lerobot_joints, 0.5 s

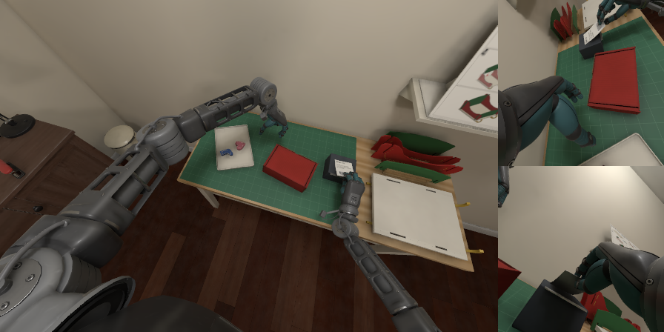R joints 31 42 -69 82 -84 -48 138, 651 -216 119, 88 12 -45, 45 7 89, 0, tips 15 39 124, 24 51 125, 6 53 125, -10 41 62. L joints 70 22 -70 53 80 -69 -31, 674 153 166, -15 21 -97, -53 81 26, 81, tips 15 1 124, 24 -94 126, 6 -94 125, -10 -40 67. Torso joints 428. Base. Camera 215 29 771, 39 20 -90, 46 -89 0
{"right_j1.pos": 31.3, "right_j2.pos": 41.9, "right_j3.pos": -68.7, "right_j4.pos": 81.6, "right_j5.pos": -83.9, "right_j6.pos": -48.1, "right_j7.pos": 138.3, "right_grip.pos": 0, "right_thumb_x.pos": 14.9, "right_thumb_y.pos": 38.9, "right_thumb_z.pos": 124.1, "right_index_x.pos": 23.6, "right_index_y.pos": 51.4, "right_index_z.pos": 125.1, "right_middle_x.pos": 6.3, "right_middle_y.pos": 53.0, "right_middle_z.pos": 124.9, "right_ring_x.pos": -10.3, "right_ring_y.pos": 40.6, "right_ring_z.pos": 62.4, "left_j1.pos": 69.8, "left_j2.pos": 22.0, "left_j3.pos": -69.8, "left_j4.pos": 52.8, "left_j5.pos": 79.5, "left_j6.pos": -69.1, "left_j7.pos": -30.9, "left_grip.pos": 84, "left_thumb_x.pos": 15.1, "left_thumb_y.pos": 1.2, "left_thumb_z.pos": 124.2, "left_index_x.pos": 23.9, "left_index_y.pos": -94.2, "left_index_z.pos": 125.7, "left_middle_x.pos": 6.3, "left_middle_y.pos": -94.5, "left_middle_z.pos": 125.3, "left_ring_x.pos": -9.8, "left_ring_y.pos": -40.4, "left_ring_z.pos": 66.6, "t1.pos": 427.9, "forward.pos": 0.0, "left.pos": 0.0, "turn_left.pos": 0.0}

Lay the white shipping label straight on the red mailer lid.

{"right_j1.pos": 32.9, "right_j2.pos": 43.6, "right_j3.pos": -66.6, "right_j4.pos": 93.4, "right_j5.pos": -71.1, "right_j6.pos": -48.4, "right_j7.pos": 122.3, "right_grip.pos": 0, "right_thumb_x.pos": 14.9, "right_thumb_y.pos": 40.9, "right_thumb_z.pos": 123.1, "right_index_x.pos": 23.4, "right_index_y.pos": 50.3, "right_index_z.pos": 124.7, "right_middle_x.pos": 6.2, "right_middle_y.pos": 52.1, "right_middle_z.pos": 125.0, "right_ring_x.pos": -10.3, "right_ring_y.pos": 40.6, "right_ring_z.pos": 62.3, "left_j1.pos": 69.9, "left_j2.pos": 22.1, "left_j3.pos": -69.8, "left_j4.pos": 52.9, "left_j5.pos": 79.5, "left_j6.pos": -69.2, "left_j7.pos": -30.8, "left_grip.pos": 84, "left_thumb_x.pos": 15.1, "left_thumb_y.pos": 0.5, "left_thumb_z.pos": 124.1, "left_index_x.pos": 24.2, "left_index_y.pos": -93.6, "left_index_z.pos": 125.6, "left_middle_x.pos": 6.4, "left_middle_y.pos": -93.6, "left_middle_z.pos": 125.3, "left_ring_x.pos": -9.9, "left_ring_y.pos": -40.3, "left_ring_z.pos": 66.2, "t1.pos": 427.1, "forward.pos": 0.0, "left.pos": 0.0, "turn_left.pos": 0.0}
